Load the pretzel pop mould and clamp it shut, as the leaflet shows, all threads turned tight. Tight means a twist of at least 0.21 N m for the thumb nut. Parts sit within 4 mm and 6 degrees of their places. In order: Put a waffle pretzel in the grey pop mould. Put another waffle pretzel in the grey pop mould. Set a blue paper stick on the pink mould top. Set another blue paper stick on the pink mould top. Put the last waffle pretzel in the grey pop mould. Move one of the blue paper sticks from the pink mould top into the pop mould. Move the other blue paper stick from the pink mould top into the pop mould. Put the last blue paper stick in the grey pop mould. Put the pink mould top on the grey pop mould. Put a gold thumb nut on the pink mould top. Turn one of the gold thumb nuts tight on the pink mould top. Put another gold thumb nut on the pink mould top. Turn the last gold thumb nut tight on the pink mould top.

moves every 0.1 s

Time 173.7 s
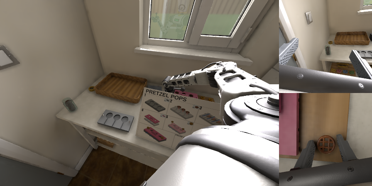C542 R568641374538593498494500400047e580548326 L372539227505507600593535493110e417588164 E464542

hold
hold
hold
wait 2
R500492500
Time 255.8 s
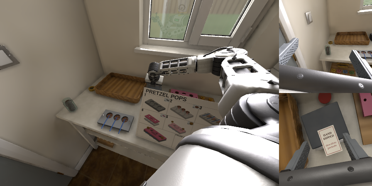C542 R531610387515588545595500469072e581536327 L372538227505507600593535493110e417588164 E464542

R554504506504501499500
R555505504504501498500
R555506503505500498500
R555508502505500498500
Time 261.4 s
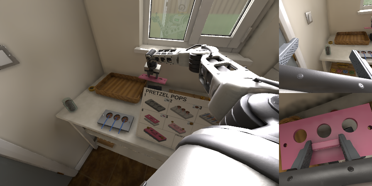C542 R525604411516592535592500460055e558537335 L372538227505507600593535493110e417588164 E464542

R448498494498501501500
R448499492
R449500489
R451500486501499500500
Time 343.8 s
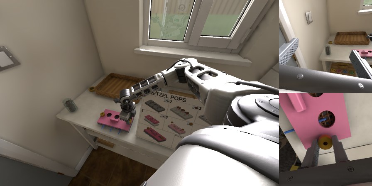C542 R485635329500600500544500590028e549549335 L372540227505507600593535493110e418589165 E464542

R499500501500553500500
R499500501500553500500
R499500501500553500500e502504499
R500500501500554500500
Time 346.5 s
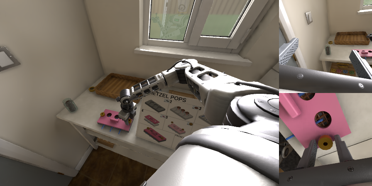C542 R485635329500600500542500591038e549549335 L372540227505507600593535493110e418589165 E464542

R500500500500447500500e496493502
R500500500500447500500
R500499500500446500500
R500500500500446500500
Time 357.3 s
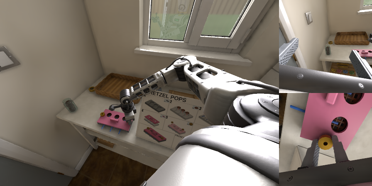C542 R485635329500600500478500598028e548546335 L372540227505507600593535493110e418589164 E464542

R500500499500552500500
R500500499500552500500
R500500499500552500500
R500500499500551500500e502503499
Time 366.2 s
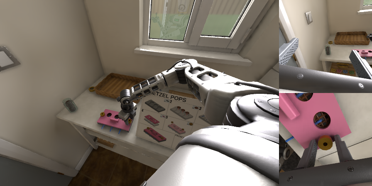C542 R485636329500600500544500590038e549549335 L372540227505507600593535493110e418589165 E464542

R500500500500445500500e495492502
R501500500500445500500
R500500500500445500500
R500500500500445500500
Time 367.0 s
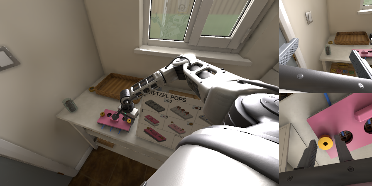C542 R485636329500600500408500539038e547544336 L372540227505507600593535493110e418589165 E464542

R500499500500445500500
R500500500500445500500
R500500500500445500500
R500500500500449500500e494493501
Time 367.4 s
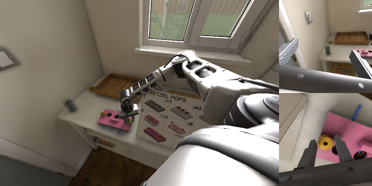C542 R485636329500600500408500460038e545542336 L372540227505507600593535493110e418589165 E464542

R500500500500467500500
hold
hold
R500500500
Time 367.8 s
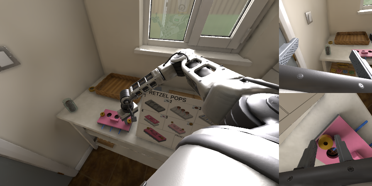C542 R485635329500600500424500435038e544540336 L372540227505507600593535493110e418589165 E464542

R500500500500500500483
hold
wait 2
R500500500500500499492
hold
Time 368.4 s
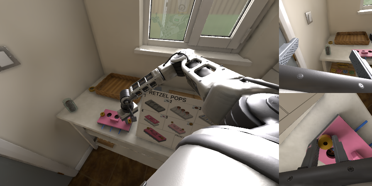C542 R485635329500600500424500435028e544540336 L372540227505507600593535493110e418589165 E464542

hold
R500500500500523500500
R500500500500547500500
R500500500500556500500
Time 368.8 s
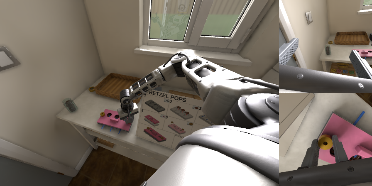C542 R485635329500600500407500464028e545542336 L372540227505507600593535493110e418589165 E464542

R500500500500556500500
R500500499500556500500
R500500499500557500500e501505499
R500500499500557499500
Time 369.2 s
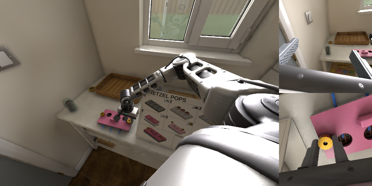C542 R485636329500600500410500544028e547544336 L372540227505507600593535493110e418589164 E464542

R500500499500556500500
R499500499500556500500
R499500499500557500500e501505499
R499500500500557500500
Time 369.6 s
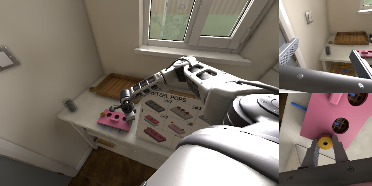C542 R485636329500600500472500596028e548547335 L372540227505507600593535493110e418589165 E464542

R499500500500556500500
R499500500500556500500
R499500500500556500500e502504499
R499500500500551500500
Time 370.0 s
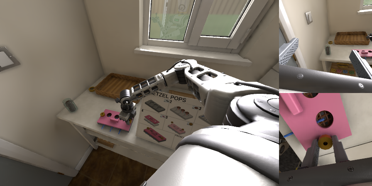C542 R485636329500600500552500585028e549549334 L372540227505507600593535493110e418589165 E464542

R499500500500545500500
R499500500500538500500
R499500500500533500500
R499500500500528501500
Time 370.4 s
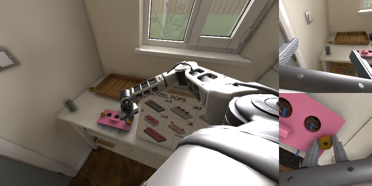C542 R485636329500600500590500544029e550551334 L372540227505507600593535493110e418589165 E464542

R500500500500523501500
R500500500500515500500
hold
hold
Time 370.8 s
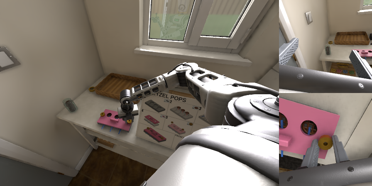C542 R485636329500600500597500523029e551552334 L372540227505507600593535493110e418589165 E464542

R500500500500501500513
hold
hold
hold
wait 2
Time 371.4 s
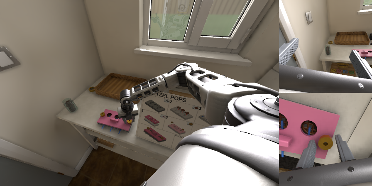C542 R485636329500600500597500523042e551552334 L372540227505507600593535493110e418589165 E464542

R500489500
R499476499e504487503
R496467499502500501500e503482504
R493466497503500503500
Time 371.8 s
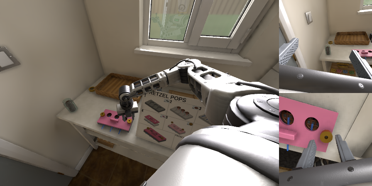C542 R484627328499600501597501523042e552548335 L372540227505507600593535493110e418589165 E464542

R491471497507500507500
R491478499512500510500
R491482500514500512500
R490482500514500513500
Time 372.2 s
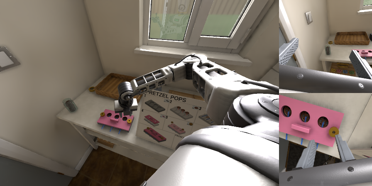C542 R480617328486598516597510524042e556544335 L372540227505507600593535493110e418589165 E464542

R489482499514500513500
R488482498514500512500
R488483498514500512500
R489484498513500511500
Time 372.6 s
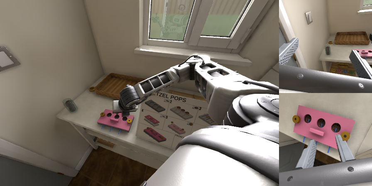C542 R475609327468588535594523527042e558545334 L372540227505507600593535493110e418589165 E464542

R494490499508500507500e498500500
R498496500503500503500
hold
R500500500
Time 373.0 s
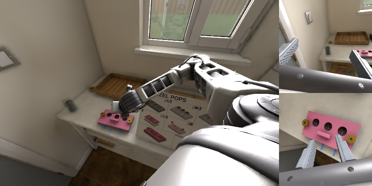C542 R474606327462583542592527529042e558545334 L372540227505507600593535493110e418589165 E464542

hold
hold
hold
hold
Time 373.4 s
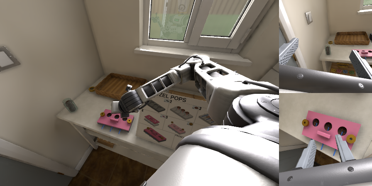C542 R474606327462583542592527529042e558545334 L372540227505507600593535493110e418589165 E464542

hold
hold
hold
hold
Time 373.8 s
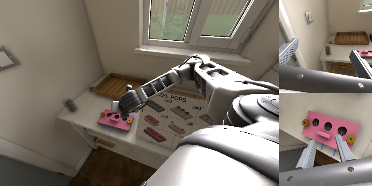C542 R474606327463583542592527529042e558545334 L372540227505507600593535493110e418589165 E464542

done
